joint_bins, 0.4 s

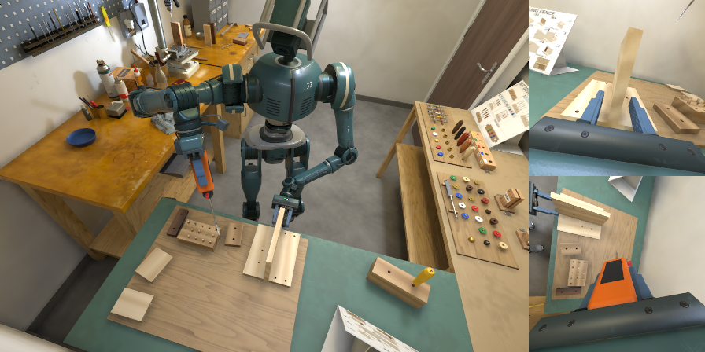R joints 104 66 -73 101 -88 92 -55, 497 -321 454, 44 14 -89, 90 1 45, 42. L joints 21 16 -83 86 101 54 110, 428 -58 73, 92 -40 1, -39 -92 -1, 44. Torso joints 480. Base. Camera 976 -255 978, -66 14 -74, 15 99 5

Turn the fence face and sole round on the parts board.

128 128 128 128 128 128 128 74 146 108 133 95 134 115 139 103 128 128 128 128
